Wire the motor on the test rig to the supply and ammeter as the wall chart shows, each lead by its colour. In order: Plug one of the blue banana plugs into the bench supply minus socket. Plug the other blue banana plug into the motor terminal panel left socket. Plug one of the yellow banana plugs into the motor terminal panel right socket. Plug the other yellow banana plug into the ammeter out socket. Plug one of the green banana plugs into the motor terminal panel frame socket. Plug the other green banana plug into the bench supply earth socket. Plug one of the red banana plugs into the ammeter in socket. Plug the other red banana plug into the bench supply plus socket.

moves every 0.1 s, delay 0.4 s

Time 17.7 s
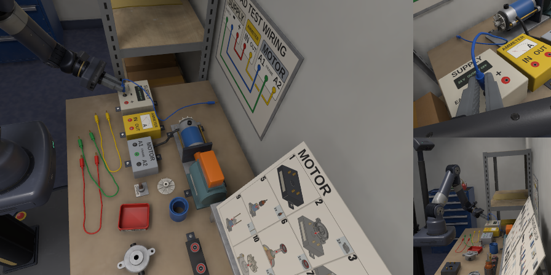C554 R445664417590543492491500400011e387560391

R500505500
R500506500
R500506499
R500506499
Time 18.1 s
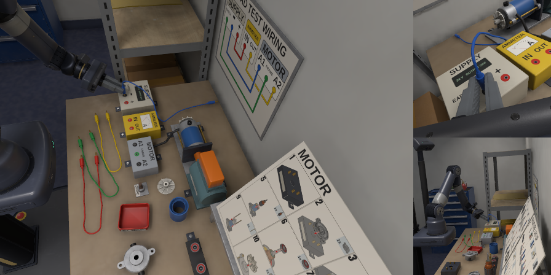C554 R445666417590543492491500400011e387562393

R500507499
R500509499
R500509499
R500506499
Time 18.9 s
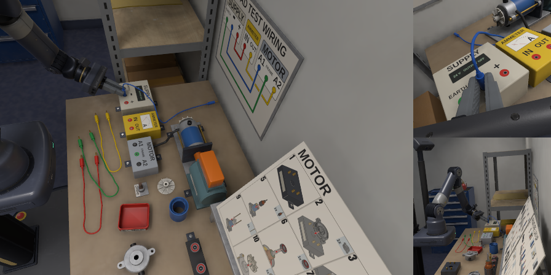C554 R445669417591542492491500400011e387564396

R501497499
R500497499
R497497499
R493495500
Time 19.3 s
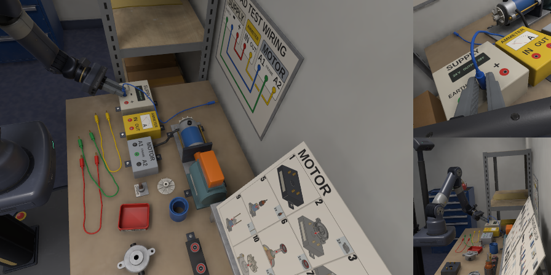C554 R445669417590543492491500400020e387564395

R484489500
R476482501500499500500
R476470501499497502500
R484460500497494504500
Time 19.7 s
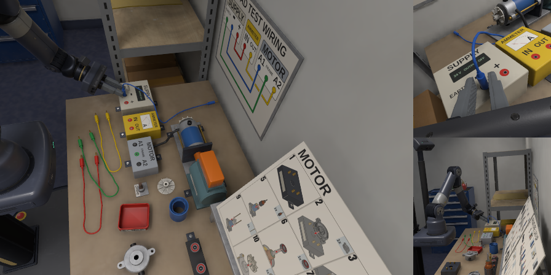C554 R443668417590544492491500400020e386562394

R496457500496493505500
R507462499494493505500
R515470498491492504500
R517477498490492504500
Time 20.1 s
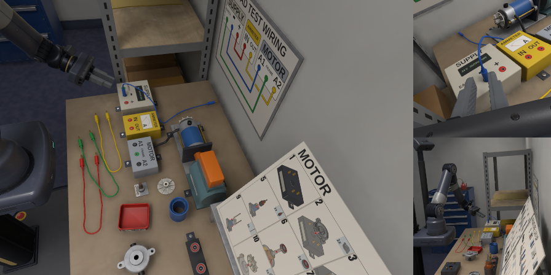C554 R434655418589546496496498400020e379553382

R519483499489492504500
R519488498487492503500
R519492498486491503500
R519494498486491504500
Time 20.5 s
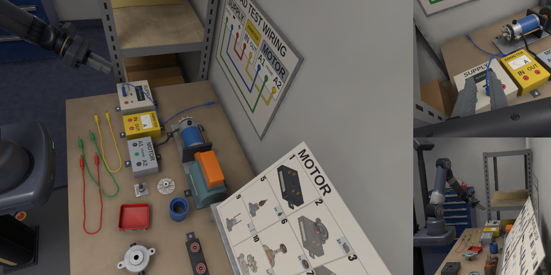C554 R439642418585553500509486401020e381544366

R519496498486491504500
R519498498485490503500
R518500499485489503500
R518501499485488503500
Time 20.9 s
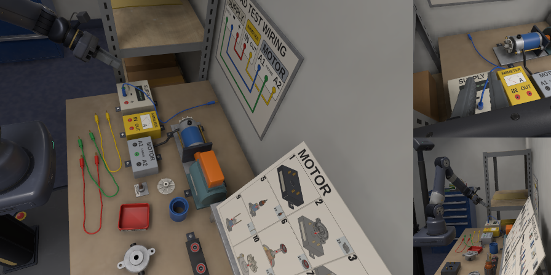C554 R447638417582557500523467408020e384543361

R518502499485488503500
R517503499485488503500
R518503500485487503500
R518504500485487503500
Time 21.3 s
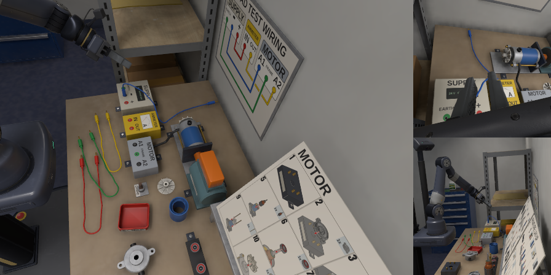C554 R456638417579562500539449423020e387543360

R517505499486486503500
R517505500486486503503
R516506500486486502500
R517506501486485502500
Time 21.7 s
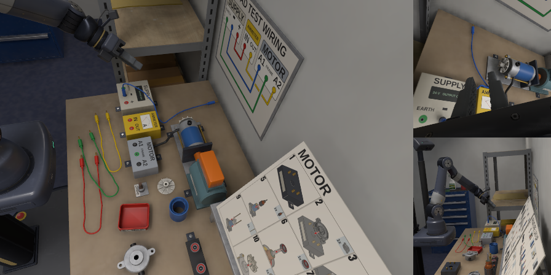C554 R463639417575566500555437446020e391544362

R516507500486485502500
R516507501486485502500
R517507501486484502500
R516508501487484502500
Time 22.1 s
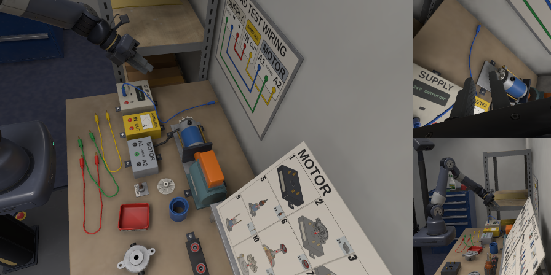C554 R471642418572569501567430474023e395545363

R516509501487484501500
R516509501487484501500
R516509502488483501500
R517510502488483500503
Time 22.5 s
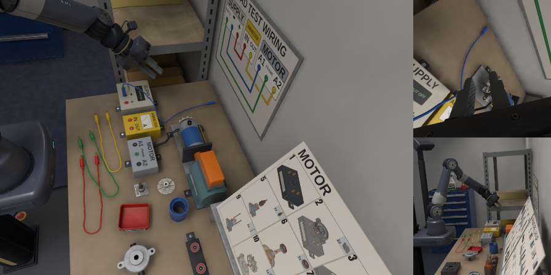C554 R479646418569572504572431506023e400547365

R517510503487483500500
R517511502487482500500
R517511503488482499500
R517512502489483499500
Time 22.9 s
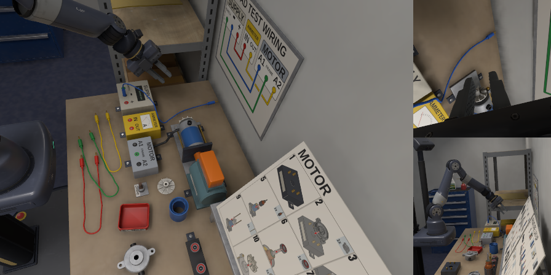C554 R486650419567574507567436537026e406550367

R517512503488482499500
R518512504488482498500
R518514504489482498500
R519515504489482498500
